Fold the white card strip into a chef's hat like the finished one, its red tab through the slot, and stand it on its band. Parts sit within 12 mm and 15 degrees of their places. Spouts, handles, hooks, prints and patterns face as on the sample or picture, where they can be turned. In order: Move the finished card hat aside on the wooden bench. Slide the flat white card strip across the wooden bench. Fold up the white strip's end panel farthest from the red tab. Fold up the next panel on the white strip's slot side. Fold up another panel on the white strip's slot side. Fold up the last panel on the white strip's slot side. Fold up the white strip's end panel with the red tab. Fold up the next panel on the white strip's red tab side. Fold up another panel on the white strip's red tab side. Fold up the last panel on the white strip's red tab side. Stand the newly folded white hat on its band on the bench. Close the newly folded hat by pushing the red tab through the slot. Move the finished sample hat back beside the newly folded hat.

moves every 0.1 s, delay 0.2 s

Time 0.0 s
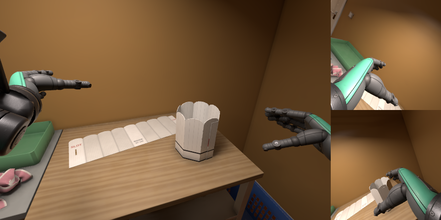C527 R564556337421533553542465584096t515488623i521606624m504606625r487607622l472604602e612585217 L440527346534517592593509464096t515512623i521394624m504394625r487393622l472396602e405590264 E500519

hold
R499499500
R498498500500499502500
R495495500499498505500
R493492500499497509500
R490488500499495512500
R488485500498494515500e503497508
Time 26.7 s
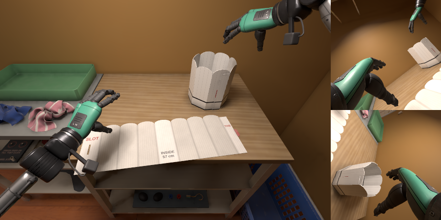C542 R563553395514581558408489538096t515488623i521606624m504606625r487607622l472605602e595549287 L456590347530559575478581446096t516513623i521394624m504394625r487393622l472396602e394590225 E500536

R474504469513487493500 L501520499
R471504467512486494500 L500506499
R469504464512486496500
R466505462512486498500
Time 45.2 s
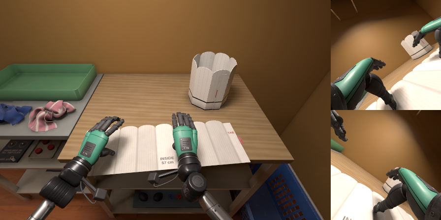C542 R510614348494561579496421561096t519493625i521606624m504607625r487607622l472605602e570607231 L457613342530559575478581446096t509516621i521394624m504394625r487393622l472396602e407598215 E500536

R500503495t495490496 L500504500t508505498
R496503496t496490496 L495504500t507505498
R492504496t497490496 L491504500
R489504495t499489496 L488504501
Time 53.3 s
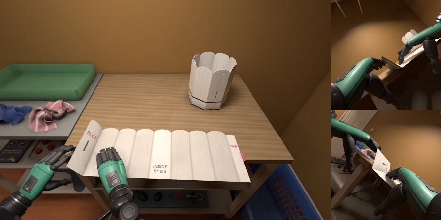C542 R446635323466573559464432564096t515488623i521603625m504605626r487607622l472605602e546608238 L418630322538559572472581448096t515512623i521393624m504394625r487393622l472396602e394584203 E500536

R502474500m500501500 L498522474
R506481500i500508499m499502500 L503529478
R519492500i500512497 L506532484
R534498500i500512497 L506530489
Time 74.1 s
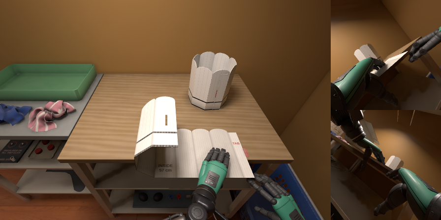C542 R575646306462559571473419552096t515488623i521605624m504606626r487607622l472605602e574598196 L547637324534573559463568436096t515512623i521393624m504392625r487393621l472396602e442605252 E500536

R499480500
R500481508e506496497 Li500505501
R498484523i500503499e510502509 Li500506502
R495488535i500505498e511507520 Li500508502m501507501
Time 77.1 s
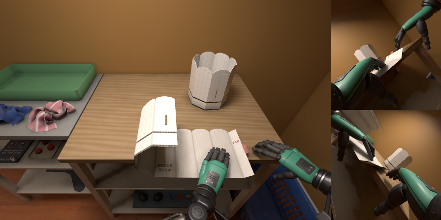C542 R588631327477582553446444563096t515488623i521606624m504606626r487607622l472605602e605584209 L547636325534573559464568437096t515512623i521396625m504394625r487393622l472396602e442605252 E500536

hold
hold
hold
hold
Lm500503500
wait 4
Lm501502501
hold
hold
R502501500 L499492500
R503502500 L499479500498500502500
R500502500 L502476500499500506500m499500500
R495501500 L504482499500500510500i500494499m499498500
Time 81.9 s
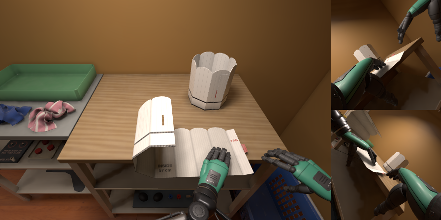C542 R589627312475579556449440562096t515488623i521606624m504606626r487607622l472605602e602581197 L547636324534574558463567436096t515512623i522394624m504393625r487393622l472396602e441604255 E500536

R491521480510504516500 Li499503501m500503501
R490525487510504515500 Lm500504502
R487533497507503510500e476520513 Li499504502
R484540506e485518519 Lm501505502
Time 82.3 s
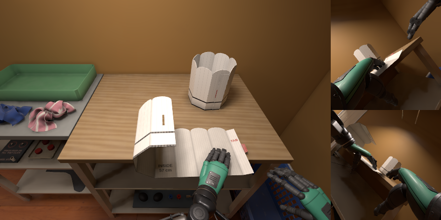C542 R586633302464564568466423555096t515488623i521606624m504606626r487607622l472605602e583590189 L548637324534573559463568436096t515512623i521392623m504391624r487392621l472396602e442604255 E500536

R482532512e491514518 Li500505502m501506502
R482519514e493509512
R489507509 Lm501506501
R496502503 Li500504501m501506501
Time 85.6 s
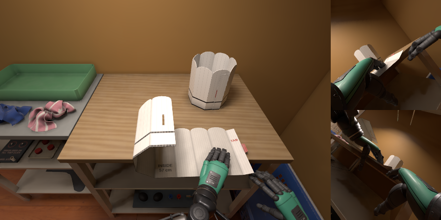C542 R577645308462559571472419552096t515488623i521606624m504606626r487607622l472605602e575599198 L548636324534573559464569437096t515512623i521395624m504394625r487393622l472396602e442604255 E500536

R500481504 Li500502501
R498485517e508500505 Lm501507501
R495488528e510504515
R493490531e508506518
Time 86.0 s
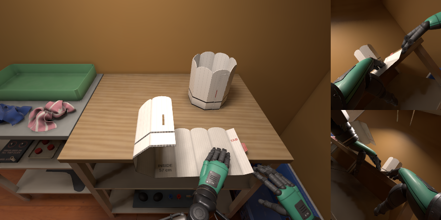C542 R577638309462559571472419552096t515488623i521606624m504606626r487607622l472605602e576597195 L548637324534573559464568437096t515512623i521394624m504394625r487393622l472396602e442604255 E500536

R492493527e505505516 Lm501508502
R494495518e502503511
R496497509i501501500e500501505
R498499503e500501501 Li500504501m500509502
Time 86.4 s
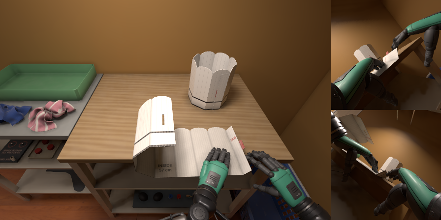C542 R574633320462559571472419552096t515488623i521605624m504606626r487607622l472605602e579599201 L548637324534573559464568437096t515512623i521394624m504393625r487393622l472396602e442604255 E500536

R500501498i501502499e500500498
R504503490e498498492 Li500505502
R507503485499500499500e501495489
R509500490496498494500i501500500
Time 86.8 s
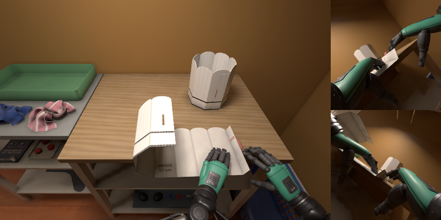C542 R573633322462559571472419552096t515488623i521605624m504606626r487607622l472605602e579599202 L548637324534573559464568437096t515512623i521393624m504393625r487393622l472396602e442604255 E500536

R510496498492497489500i501498501
R513493504491496487500i501497501 Li499505502m500510502
R515493506491496487500i500496501
R517492509491496487500i500499501
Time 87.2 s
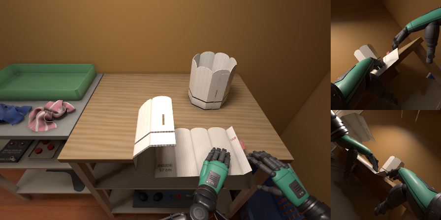C542 R577633318465566567465425556096t515488623i521605624m504606626r487607622l472605602e585595199 L548637324534573559464568437096t515512623i521394624m504393625r487393622l472396602e442604255 E500536

R518493514491496488500i499503500 Li500505502
R521497523494497492500e531484526
R521501526497499496500i500502499e519494528
R513502517499500498500 Lm501509501
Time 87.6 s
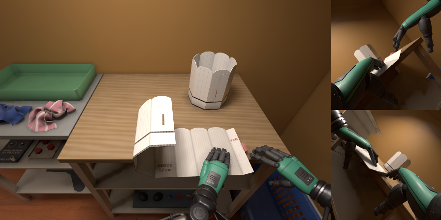C542 R583631322475579555449441562096t515488623i521604625m504606626r487607622l472605602e601586203 L548636324534573559464568437096t515512623i521395624m504394625r487393622l472396602e442604255 E500536

hold
hold
hold
Li500505502
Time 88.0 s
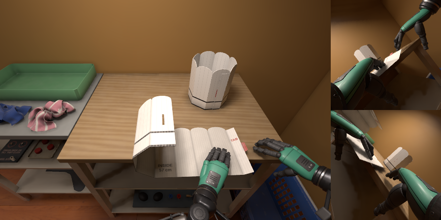C542 R589631328477582553445444563096t515488623i521602625m504606626r487607622l472605602e606584210 L548636324534573559464569437096t515512623i521394624m504394625r487393622l472396602e442604255 E500536

hold
hold
R499501500 Li500504501
hold
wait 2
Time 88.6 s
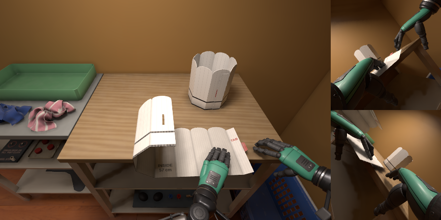C542 R589631328477582553446444563096t515488623i521602626m504606626r487607622l472605602e606584210 L548636324534573559464568437096t515512623i521395624m504394625r487393622l472396602e442604255 E500536

Li500503501
hold
hold
Li500502501
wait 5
Lm501509502
hold
R500501502 L499496500
R498501504 L499482500
R497501503 L501476500499500504500m500507501
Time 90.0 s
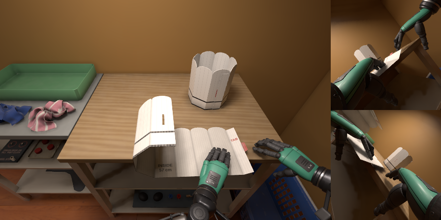C542 R588631328477582553446444563096t515488623i521602626m504606626r487607622l472605602e606584210 L548636324534573559464568437096t515512623i521394624m504394625r487393622l472396602e442604255 E500536

R495501501 L503479499499500508500i500498499m499498499
R494501500 L503486497499500511500m499493499
R494501500 L504488496500500512500i500497499m499493499
R493501500 L510493498500500509500m500495499
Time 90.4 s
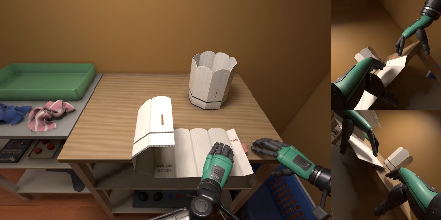C542 R587632329477582553446444563096t515488623i521602626m504606626r487607622l472605602e605585211 L548628324528577558458564435096t515512623i521398625m504400626r487393622l472396602e441603256 E500536

R491501499 L520500501500500504500
R492501499 L522509501
L515515500
L507518500e509498500
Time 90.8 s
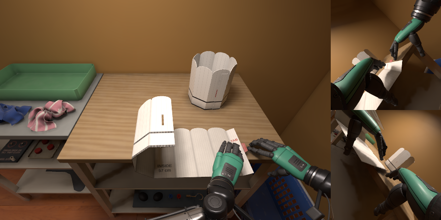C542 R584632329477582553445444563096t515488623i521602626m504606626r487607622l472605602e605585210 L553627323520579558452559435096t515512623i521395624m504394625r487393622l472396602e447602259 E500536

L504517500
L502513500
R501500500 L500512499
R500499500i500505498 L500508500
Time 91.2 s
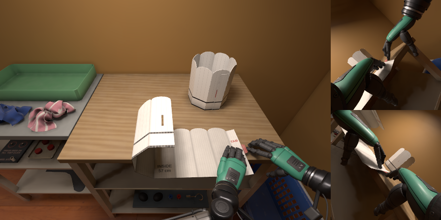C542 R583633329477582553446444563096t515488623i521602626m504606626r487607622l472605602e605585210 L557634323520579558452560436096t515512623i521394624m504394625r487393622l472396602e452602259 E500536

R498498500 L500505500
R495498500i500504499 L499504500499500501500i500504501
R492498500 Lm500502501
R491499500 Li501505502
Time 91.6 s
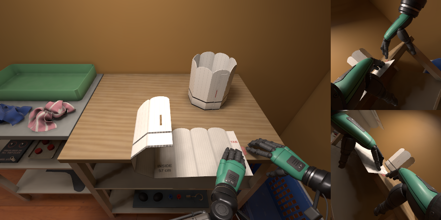C542 R583632329477582553446444563096t515488623i521602625m504606626r487607622l472605602e605585211 L557636323521578559453561436096t515512623i521391623m504392625r487393622l472396602e453602258 E500536

R492502500 Li501505502m500503501
R493504500 Li501505502
R495506500 Li501506502
R497506501 L499494500i501507502
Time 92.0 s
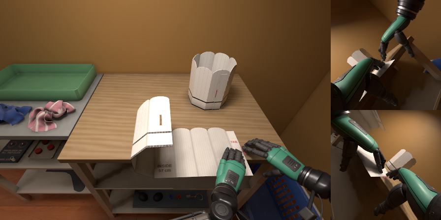C542 R579632329477582553446444563096t515488623i521606624m504606626r487607622l472605602e605585210 L557636323521578559452561436096t515512623i521392623m504392625r487393622l472396602e453602258 E500536

R497503501 L498478501m501503501
R500496500e504496500 L494472501i500506502m501502500
R503489499e508491499 L488478500i500498500m500499500
R506486500 L485492499500500497500i500496499
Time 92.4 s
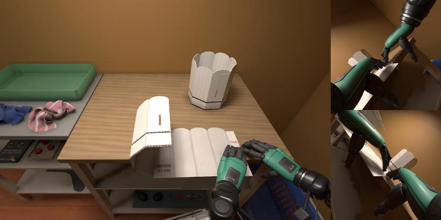C542 R577634329477582553446444563096t515488623i521606624m504606626r487607622l472605602e603586210 L556630323520579558452560436096t515512623i522398625m504395626r487393622l472396602e452602258 E500536

R508487501 L484502500500500492500
R509489501 L485509501500500489500
R510489500 L485510502500500489500
R514492488 L489513502500500491500
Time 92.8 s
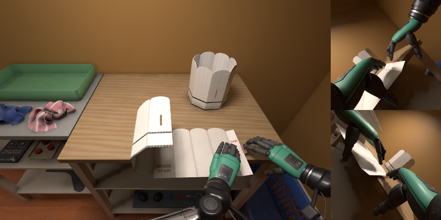C542 R580629329477582553446444563096t515488623i521606624m504606626r487607622l472605602e606583210 L550628323526577558456563436096t515512623i522395624m504394626r487393622l472396602e445602258 E500536

R521496470 L495517500
R519501458502501503500 L499519499
R511506457505502507500e470509463 L501517499
R501511463508503511500 L500513500
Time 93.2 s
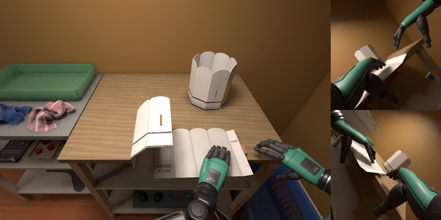C542 R588626321477582553446444563096t515488623i521606624m504606626r487607622l472605602e606581204 L547634324534574558463567436096t515512623i522395624m504394626r487393622l472396602e440604255 E500536

R496515470509504514500 Li499500500m500501500
R493519477510504515500 Li499502501m500503500
R492522484510505515500 Lm500505500
R488530494508504512500 Li500504502m500505501
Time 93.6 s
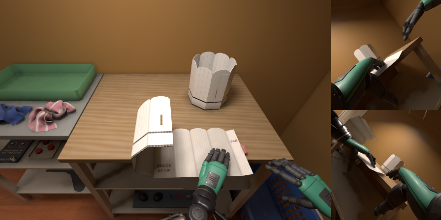C542 R588630307468570564459429558096t515488623i521606624m504606626r487607622l472605602e591587192 L547637324534573559463568436096t515512623i521391623m504390625r487392621l472396602e441604254 E500536

R484539503504502507500e480519518 Li500505502m500506502
R482536509e489515519 Lm501506502r500502500
R481524512e492510515 Li500505502m501507502
R486511511e495506509
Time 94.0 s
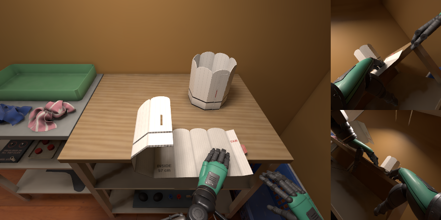C542 R582643305462558572473419552096t515488623i521606624m504606626r487607622l472605602e577597195 L547637324534573559463568437096t515512623i521392623m504391625r487392621l472396602e441604254 E500536

R493504505e499502503 Li499505502m500507501r500501501
R499501501500500500500 L500505500i499505502m500507501r500500501
Li499506502m500508501
hold
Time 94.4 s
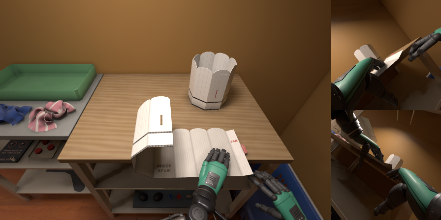C542 R578648308462559571473419552096t515488623i521606624m504606626r487607622l472605602e575599199 L547637324534573559463568437096t515512623i521393624m504392625r488393622l472396602e441604254 E500536

Lm501508502
hold
Li500506502m501508502
hold
Lm501509501
hold
hold
Lr500500499
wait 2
Lr500499500
hold
Lm500509502
R498498499
R495494498
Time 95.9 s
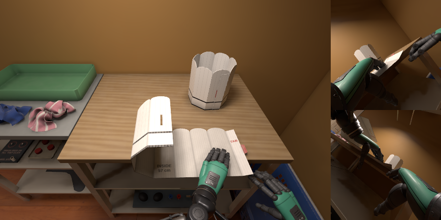C542 R578648308462559572473419552096t515488623i521606624m504606626r487607622l472605602e575599199 L547637324534573559464568437096t515512623i521394624m504393625r487393621l472396602e441604254 E500536

R494489498
R495484499
R498482500
R500480500 Lm501509501
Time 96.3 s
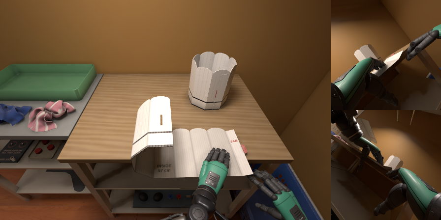C542 R576644307462559572473419552096t515488623i521606624m504606626r487607622l472605602e574599197 L547637324534573559464569437096t515512623i521395624m504393625r487393621l472396602e441604254 E500536

R499482509
R496486524e509502510
R494489533e511506518
R494491533e509507520
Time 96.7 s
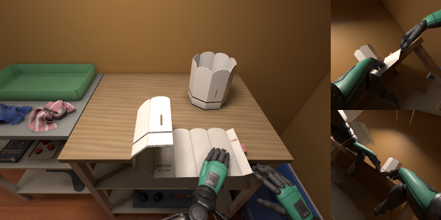C542 R575637310462559572473419552096t515488623i521605624m504606626r487607622l472605602e575597194 L547637324534573559464569437096t515512623i521395624m504393625r487393621l472396602e441604255 E500536

R493494524 Li500504501
R494496514i500502499
R497498507500500499500
hold
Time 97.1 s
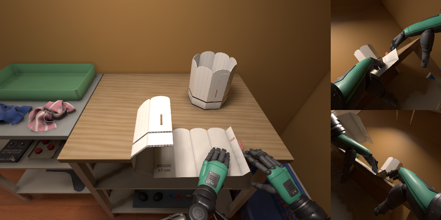C542 R572633321462559571473419552096t515488623i521604625m504606626r487607622l472605602e578599201 L547636324534573559464569437096t515512623i521395624m504394625r487393621l472396602e441604254 E500536

R502501495i501503499
R505504485
R507503484498499497500
R509498492494497492500
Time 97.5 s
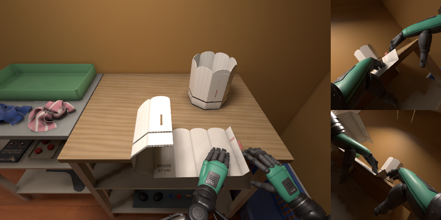C542 R573633321462559571472419552096t515488623i520606624m504606626r487607622l472605602e578599202 L547636324534573559464569437096t515512623i521395624m504394625r487393621l472396602e441604254 E500536

R512494501491496488500 Li499503500
R514493505491496487500 Li499502500
R515493507491496487500i501499500e541476506 Li500501500
R517492509491496487500e543473510
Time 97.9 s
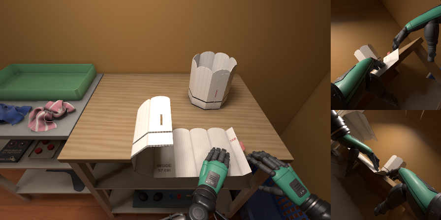C542 R577633318467569564461428557096t515488623i521607624m504606626r487607622l472605602e585595198 L547636324534573559464569437096t515512623i521395624m504394625r487393621l472396602e441604254 E500536

R520494516493497490500i500499501e536479519 Li500500499
R523500524495498494500 Li500499499m500508501
R518502523498499497500 Li500499499
R509501512
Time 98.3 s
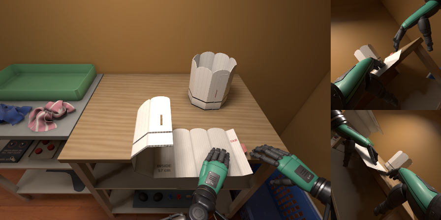C542 R584631323476581554447442562096t515488623i522606624m504606626r487607622l472605602e601585203 L547637324534573559464569437096t515512623i521395624m504394625r487393621l472396602e441604255 E500536

R502500502500500499500 Li500498499
hold
hold
Li500498499m501510502
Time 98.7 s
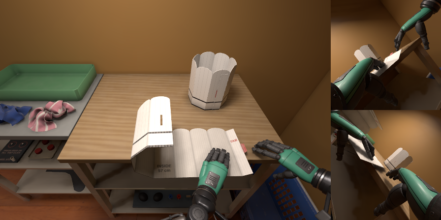C542 R588632327477582553445444562096t515488623i522606624m504606626r487607622l472605602e605585209 L547637324534573559463568437096t515512623i521394624m504393625r487393621l472396602e441604254 E500536

hold
Li500497498
hold
Li500497498
Li500497498
Lm500511502
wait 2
Lm501512502
L499504500
R499501502 L499493500i501496498
R498501504 L500480500
R497501503 L501476500499500505500i500499500m500509501
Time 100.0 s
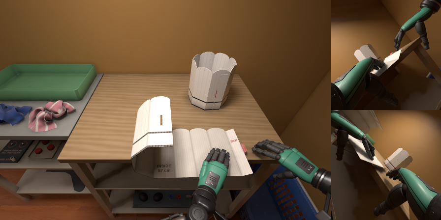C542 R588632327477582553445444562096t515488623i522606624m504606626r487607622l472605602e605585209 L547637324534573559463568437096t515512623i521393624m504393625r487393621l472396602e441604254 E500536

R495501501 L502480499500500509500i500501500m499496499
R494501500 L503485498500500511500m499491498
R494501500 L504487498500500512500m500491499e506495512
R493501499 L511494499500500508500
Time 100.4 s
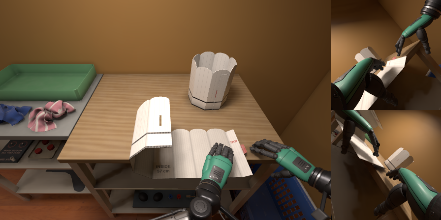C542 R586632328477582553445444562096t515488623i522606624m504606626r487607622l472605602e604585210 L547628323528576558458564436096t515512623i521394624m504401626r487393621l472396602e441603256 E500536

R491501499 L521502501m500498500
R493501499 L521511500
R496500500 L514516500
R499500500 L506518500
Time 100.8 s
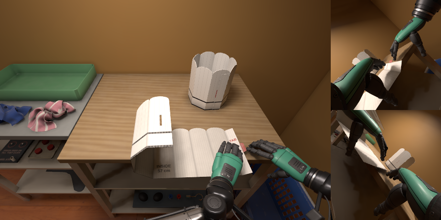C542 R583632328477582553445444562096t515488623i522606624m504606626r487607622l472605602e604586209 L553627323520579558452560436096t515512623i521394624m504394626r487393621l472396602e446602259 E500536

L503516500500500500500
R501500500 L501513499
L500511500i500501501
R499498500 L499508500
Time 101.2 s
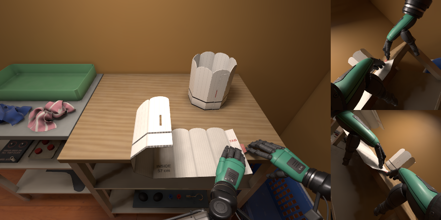C542 R583633328477582553445444562096t515488623i521605624m504606626r487607622l472605602e604586209 L556634323520579558452560436096t515512623i521393623m504394626r487393621l472396602e451602258 E500536

R497497500 Li500504502
R495498500 Li500505502
R493499500 Li500506502
R491500500
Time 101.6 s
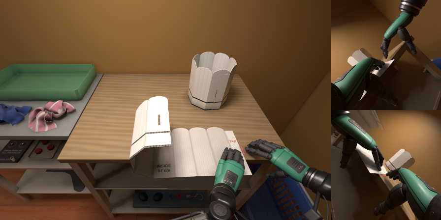C542 R582632328477582553445444562096t515488623i521605624m504606626r487607622l472605602e604586209 L556636323521578559452561436096t515512623i521391623m504392625r487393621l472396602e452602258 E500536

R491502500 Li500507502m501503500
R493505500
R496507500 L499502501
R497505500 L499490500i500508503
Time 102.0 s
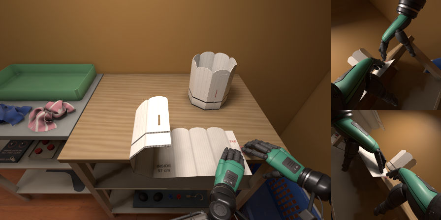C542 R578632328477582553445444562096t515488623i521605624m504606626r487607622l472605602e604586209 L556636323521578559452561437096t515512623i521392623m504393625r487393621l472396602e452602258 E500536

R497502500e502498501 L497475500m500502501
R500495500 L493472500i500505501
R504488500 L487481500i500497499m500499500
R507485500 L484495500499500497500i500495498m500499500
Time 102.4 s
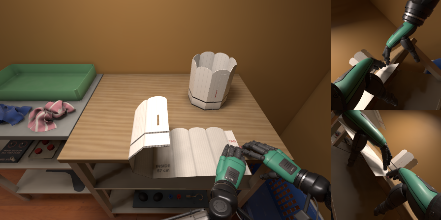C542 R577634328477582553445444562096t515488623i521606624m504606626r487607622l472605602e603586209 L555629323520579558452560436096t515512623i521399626m504395625r487393621l472396602e450602258 E500536

R508487500 L485504501500500492500i500495499
R509489501 L485509502500500488500
R510489499 L486510502500500488500
R515492485 L490514501500500492500
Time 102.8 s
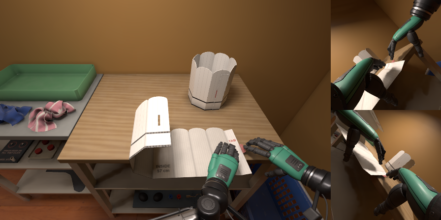C542 R580629328477582553445444562096t515488623i521606624m504606626r487607622l472605602e606584209 L549628323526577558456563436096t515512623i521395624m504394625r487393621l472396602e444603258 E500536

R521497466500500501500 L496518500
R518503457502501504500 L499519500
R509507458505502508500e468510465 L501517499
R500512464508504511500e460517472 L500511499
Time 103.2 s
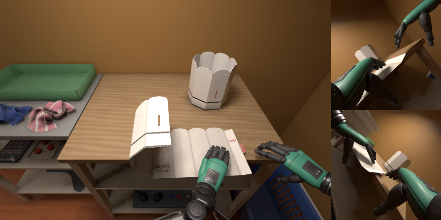C542 R587626319476581553446444562096t515488623i521606624m504606626r487607622l472605602e605582202 L546634324533574558463567436096t515512623i521394624m504394625r487393621l472396602e440604254 E500536

R495516470510505514500e455521481
R492520478510505515500
R491523486510504515500 Li500504501m500505501
R488531496507503511500 Li500504502r500501500
